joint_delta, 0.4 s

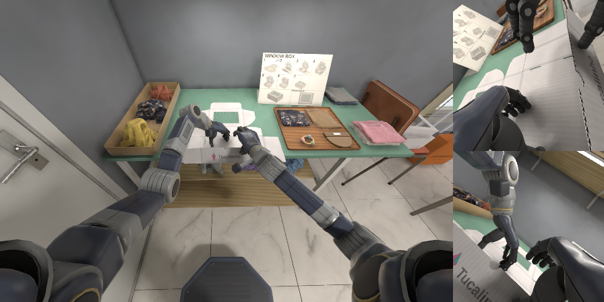R joints 46 38 -84 100 -5 -37 44, 589 -54 93, 58 21 -79, 74 27 62, 66, tips 15 7 125, 21 87 125, 4 88 125, -12 88 122, -28 89 108. L joints -5 61 -7 34 36 -71 -55, 673 37 16, 1 0 -100, -50 87 -1, 66, tips 15 -6 124, 21 -87 125, 5 -88 125, -13 -88 122, -27 -88 110. Torso joints 507. Base. Head 0 49. Camera 111 0 585, 66 0 -75, 0 -100 0

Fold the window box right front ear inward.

R755408275659391450503501t500500500i500500500m500501500r500500500 L500498500493500504496501t500500500i500500500m500499500r500500500l500499500 B500500500
